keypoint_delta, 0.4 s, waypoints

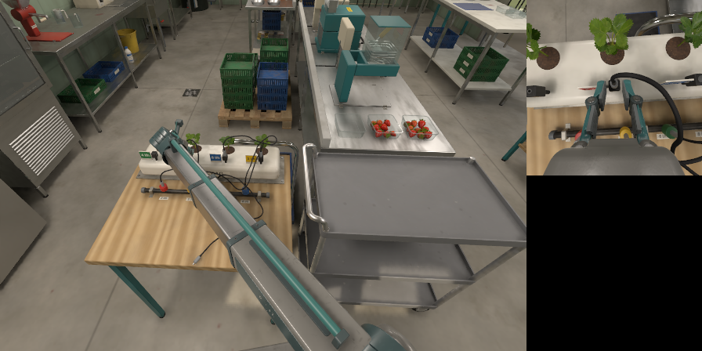R -331 726 849, 6 77 64, 100 0 -9, 27. Base. Camera 882, 0 72 70, 100 0 0

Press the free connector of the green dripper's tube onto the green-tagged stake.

R506434450498510488497512487 B500500500
